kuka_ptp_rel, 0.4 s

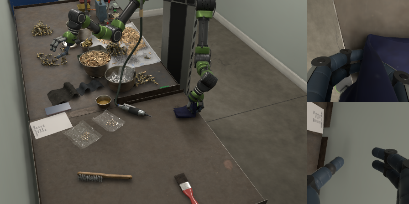R joints 14 52 83 0 -108 0, 827 -407 354, 89 -22 -39, 38 -9 92, 45, tips 0 -32 145, 12 31 146, -12 31 146. L joints 22 25 86 35 -102 109, 596 374 24, -5 8 -100, 51 -85 -9, 0, tips 0 19 146, 12 2 138, -12 2 138. Torso joints 511. Camera 2031 684 1286, -71 -29 -64, -40 92 2

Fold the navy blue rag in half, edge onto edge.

R: GRIP(45.7)
L: PTP_REL {A1 -5.99, A2 2.41, A3 -2.44, A4 -13.18, A5 -1.74, A6 3.42}
